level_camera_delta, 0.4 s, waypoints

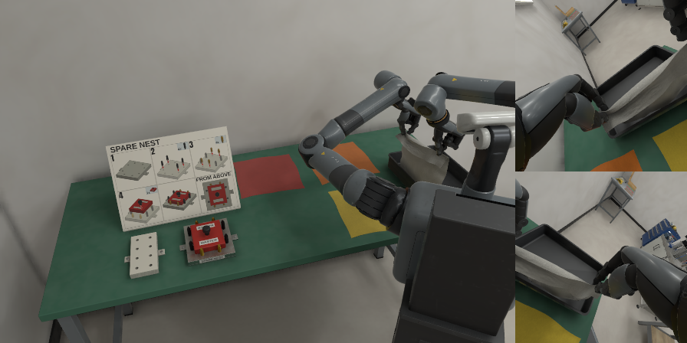R 562 738 1119, -5 100 -1, 97 5 22, 0, tips 14 40 124, 24 52 125, 6 45 63, -14 43 56. L 505 765 1301, -5 100 -1, -97 -5 -24, 0, tips 17 -38 123, 24 -53 124, 6 -45 64, -14 -43 57. Base. Camera 1778, -3 58 82, 100 6 0

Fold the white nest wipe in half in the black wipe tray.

R521508504501500497500t504513496i499489495m500500500r500500500 L527508507501500497500t501492497i499507497m500500501r500500500 B500500500
